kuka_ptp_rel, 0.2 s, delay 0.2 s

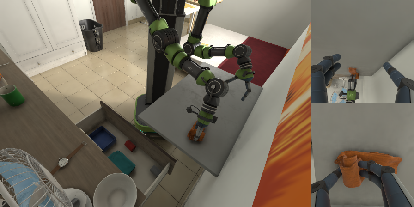R joints -35 52 36 -33 -71 -113, 668 139 877, -6 3 -100, -90 43 7, 30, tips 0 -48 145, 12 -1 141, -12 0 140. L joints 41 -13 129 21 -67 -156, 442 378 921, 47 -36 -81, 63 78 2, 100, tips 0 59 145, 12 -58 146, -12 -58 147. Torso joints 619. Base. Camera 1072 -115 1487, -68 6 -73, 1 100 7

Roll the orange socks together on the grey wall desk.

R: PTP_REL {A1 0.92, A2 -0.28, A3 3.85, A4 1.35, A5 -0.23, A6 -6.01}
R: GRIP(76.6)
R: SET_thumb({thumb_x 0.0, thumb_y -10.9, thumb_z 0.2})
R: SET_index({index_x 0.0, index_y 18.4, index_z 0.0})
R: SET_middle({middle_x 0.0, middle_y 17.6, middle_z 0.8})
L: GRIP(100.2)
